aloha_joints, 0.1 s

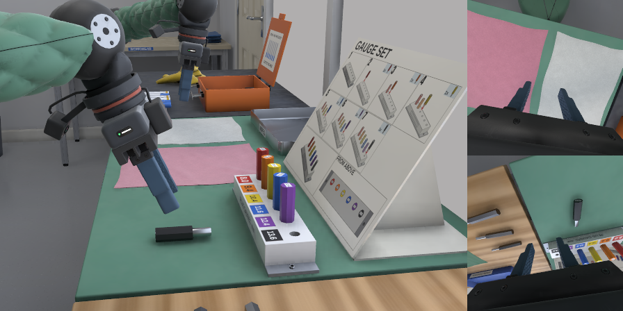R joints 115 79 -105 125 -97 78 -136, 666 -436 116, 40 2 -92, -4 100 0, 44. L joints 95 45 -82 109 106 -103 69, 690 163 126, -18 -1 -98, -4 100 0, 54. Torso joints 461. Base. Camera 692 -1043 362, 9 95 -31, 100 -10 0
[1.658, 0.781, -1.436, 1.905, 1.856, -1.796, 1.208, 0.49, 2.002, 1.376, -1.825, 2.177, -1.700, 1.360, -2.370, 0.40, 0.461, 0.000, 0.000, 0.000]

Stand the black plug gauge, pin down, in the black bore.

[1.665, 0.874, -1.430, 1.935, 1.817, -1.803, 1.137, 0.49, 1.982, 1.355, -1.856, 2.282, -1.837, 1.281, -2.213, 0.39, 0.463, 0.000, 0.000, 0.000]
